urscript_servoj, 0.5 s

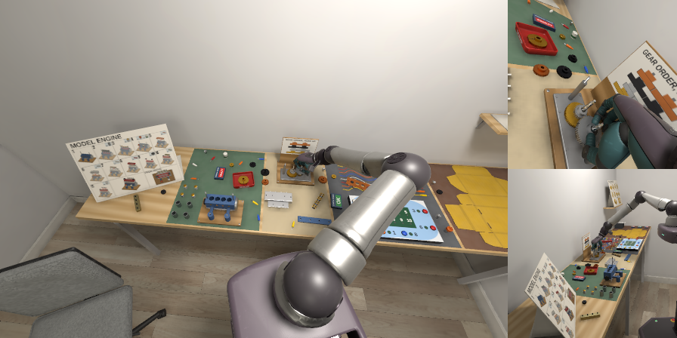R joints 63 78 42 73 -8 25 -74, 588 -270 56, 2 1 -100, 90 44 3, 7, tips 18 31 106, 18 61 108, 6 46 62, -10 43 55, -22 42 50. Torso joints 858. Base. Camera 16 132 879, 61 -16 -78, -25 -97 0
servoj([1.0937, 1.3701, 0.7374, 1.2746, -0.1315, 0.4411, -1.2984])
rq_move(237)
set_thumb([0.018, 0.031, 0.106])
set_index([0.018, 0.061, 0.108])
set_middle([0.006, 0.046, 0.062])
set_ring([-0.010, 0.043, 0.055])
set_little([-0.022, 0.042, 0.050])
set_torso([0.858])
set_base([0.000, 0.000, 0.0000])

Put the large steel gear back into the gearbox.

servoj([1.0918, 1.3937, 0.7363, 1.2603, -0.1356, 0.4346, -1.3086])
rq_move(221)
set_thumb([0.017, 0.027, 0.107])
set_index([0.017, 0.065, 0.108])
set_middle([0.007, 0.046, 0.062])
set_ring([-0.010, 0.042, 0.056])
set_base([0.000, 0.000, -0.0004])
